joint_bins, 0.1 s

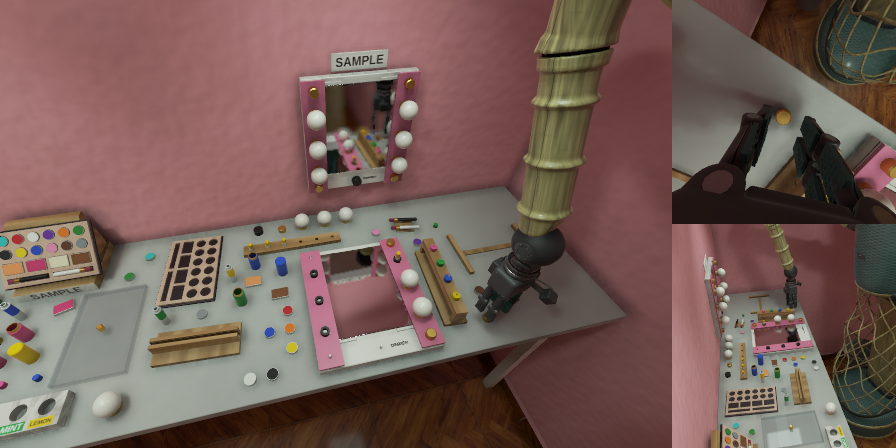R joints 113 16 -15 130 -24 18 3, 420 -390 861, 0 0 -100, 1 100 0, 38. Torso joints 845. Camera 255 126 1541, 62 -32 -72, -46 -89 0

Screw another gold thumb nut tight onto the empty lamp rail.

124 128 129 126 129 130 128 87 128
